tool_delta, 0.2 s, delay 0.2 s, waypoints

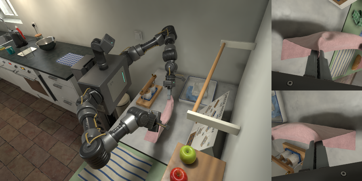R 26 817 611, 30 82 49, -27 57 -78, 2. L 114 817 814, -16 81 -56, -39 -57 -72, 2. Base. Camera 1026, -10 66 75, 99 14 0

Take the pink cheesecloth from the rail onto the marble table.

R535520528500504498498 L533480528501504502502 B500500500
